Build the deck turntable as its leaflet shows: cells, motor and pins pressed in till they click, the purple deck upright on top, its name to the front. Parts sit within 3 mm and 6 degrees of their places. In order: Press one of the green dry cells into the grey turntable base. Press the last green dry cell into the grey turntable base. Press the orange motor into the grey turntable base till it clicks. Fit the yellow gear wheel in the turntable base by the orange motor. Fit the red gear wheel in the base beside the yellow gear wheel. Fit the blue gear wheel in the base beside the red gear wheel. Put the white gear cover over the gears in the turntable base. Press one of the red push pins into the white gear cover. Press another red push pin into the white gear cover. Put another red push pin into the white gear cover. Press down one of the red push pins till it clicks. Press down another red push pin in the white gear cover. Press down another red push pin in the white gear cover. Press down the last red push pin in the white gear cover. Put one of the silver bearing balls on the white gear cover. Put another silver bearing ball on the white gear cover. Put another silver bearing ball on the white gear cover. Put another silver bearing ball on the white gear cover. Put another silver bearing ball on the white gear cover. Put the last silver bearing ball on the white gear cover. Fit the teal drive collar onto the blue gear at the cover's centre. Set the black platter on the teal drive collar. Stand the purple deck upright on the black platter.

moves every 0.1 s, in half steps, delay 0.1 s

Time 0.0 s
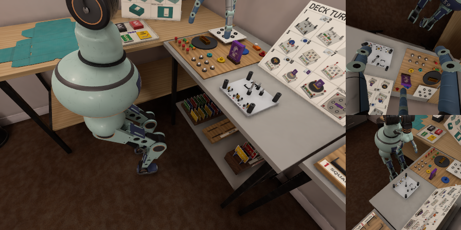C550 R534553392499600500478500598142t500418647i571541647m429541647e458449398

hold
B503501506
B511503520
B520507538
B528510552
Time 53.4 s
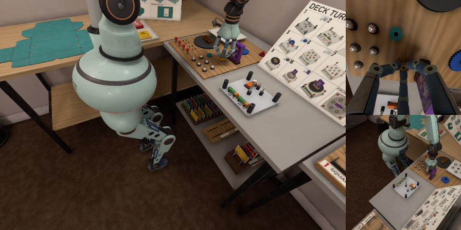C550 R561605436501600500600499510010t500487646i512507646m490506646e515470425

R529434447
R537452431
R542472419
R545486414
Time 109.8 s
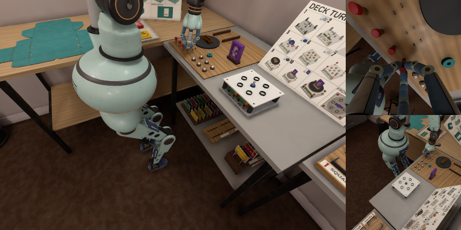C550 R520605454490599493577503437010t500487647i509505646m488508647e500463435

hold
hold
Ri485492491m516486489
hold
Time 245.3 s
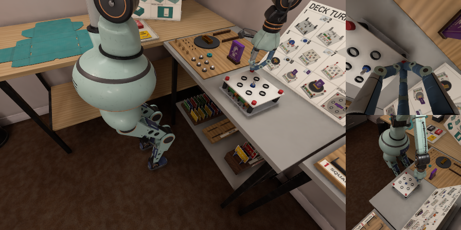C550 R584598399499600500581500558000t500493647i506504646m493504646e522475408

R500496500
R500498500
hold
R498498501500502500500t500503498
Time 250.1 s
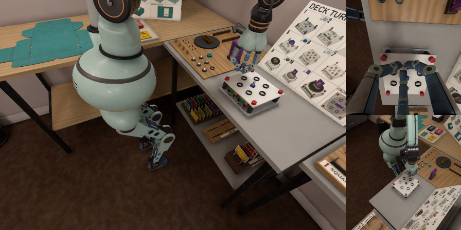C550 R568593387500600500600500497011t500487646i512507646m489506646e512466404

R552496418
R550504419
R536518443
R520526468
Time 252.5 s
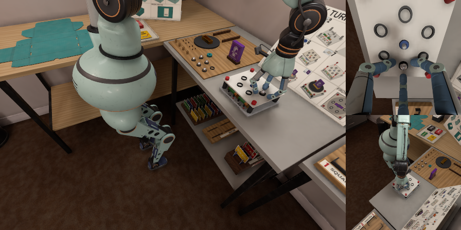C550 R582600364501600500600499496039t500473646i523513646m475514646e524478391

hold
R500488502
R500470502
R486460515
R467464537
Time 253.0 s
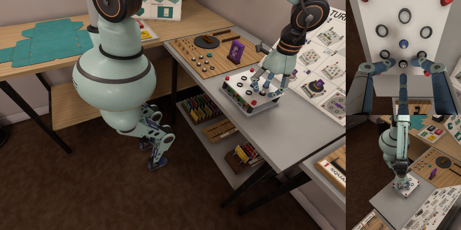C550 R582597364501600500600499496040t500472646i524514646m476514647e523477392

R449476558
R436492571
R433506577500500502500
R433514577
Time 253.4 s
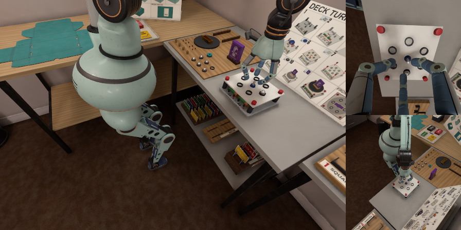C550 R572592376501600500600499496039t500472646i524514646m476514647e514468399

R433520577
R433522577
R433524575
R435528575
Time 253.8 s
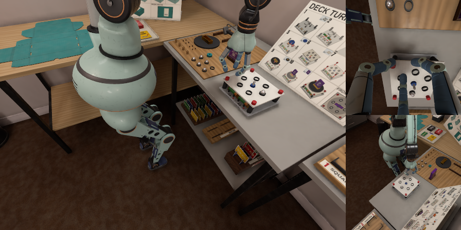C550 R557596393501600499600499496039t500472646i524514646m476514647e508463407

R435530575
R436532571
R447530561
R460526546501498502500
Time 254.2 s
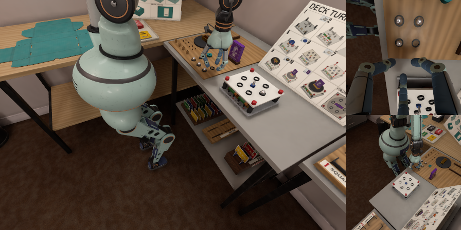C550 R543602409501600499600499496039t500472646i524514646m476514647e505461414

R478518526
R489508510
hold
R502500500
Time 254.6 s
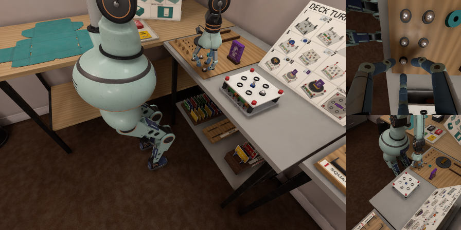C550 R537606416500600499600500497039t500472646i524514646m476514647e506462417

hold
R500508500t500504500i496498500m505497500
R500520500
R500526502500500498500t500504500i496497500m505497500
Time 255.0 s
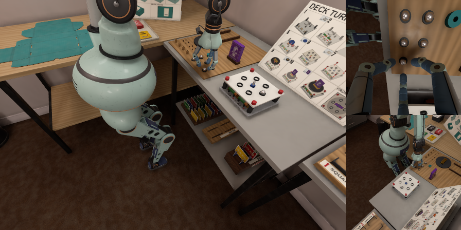C550 R537607416500600499600500497038t500473646i523514646m477513647e507463417

R500524502t500504500i496497500m505497499
R500514500t500504500i496497500m505497500
R500506500t500504500i496498500m505498500
Rt500504500i496498500m504498500
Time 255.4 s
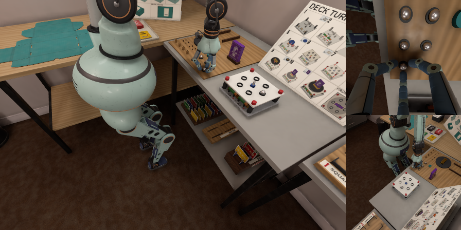C550 R537612416500600500600500497025t500479646i518510647m484509647e511466418

R500500500t500504500i496498500m505497500
Rt500504500i496498500m505497500
Rt500504501i495497500m500500499
Rt500499500i495497500m499500499
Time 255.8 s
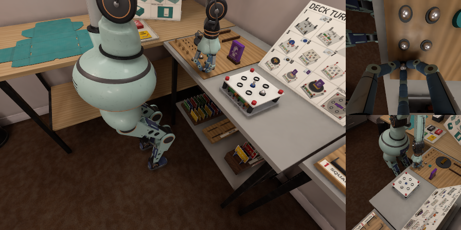C550 R537612416500600500600500497015t500484646i514508647m488507647e511466418

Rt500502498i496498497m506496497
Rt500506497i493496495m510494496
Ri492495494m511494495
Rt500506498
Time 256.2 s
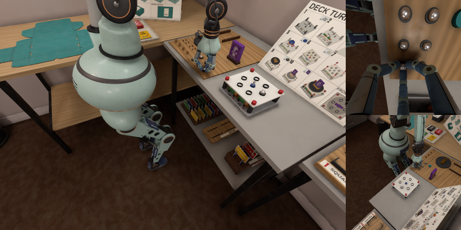C550 R537612416501600500600499497012t500485646i511507646m489506646e511466418

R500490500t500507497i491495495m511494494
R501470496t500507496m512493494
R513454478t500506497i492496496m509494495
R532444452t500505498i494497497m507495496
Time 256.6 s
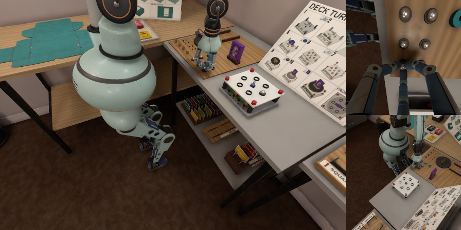C550 R538609416500600500600500497011t500485646i512506646m490506646e509464417

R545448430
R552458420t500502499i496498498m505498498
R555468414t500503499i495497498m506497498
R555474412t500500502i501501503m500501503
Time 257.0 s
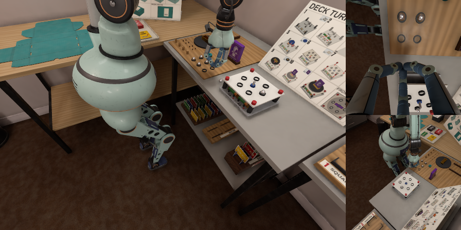C550 R546598402501600500600500497001t500489644i508504644m494502644e503460411

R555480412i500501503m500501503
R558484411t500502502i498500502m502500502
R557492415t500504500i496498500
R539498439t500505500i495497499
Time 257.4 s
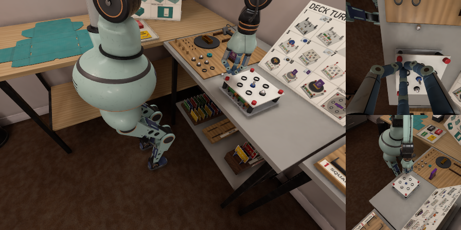C550 R558593383500600500600500497002t500489647i508505647m494503647e507462402

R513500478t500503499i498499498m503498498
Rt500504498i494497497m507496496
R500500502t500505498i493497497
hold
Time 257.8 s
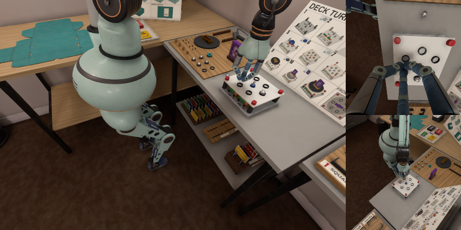C550 R563593375500600500600500497000t500492647i507504647m494503648e510465399

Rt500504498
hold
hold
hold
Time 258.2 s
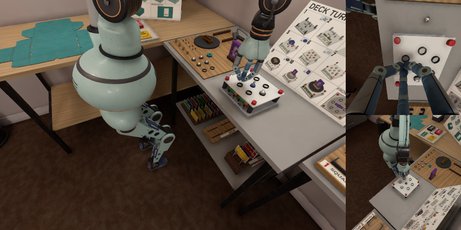C550 R564593375500600500600500497000t500492647i507504648m494503648e510465399

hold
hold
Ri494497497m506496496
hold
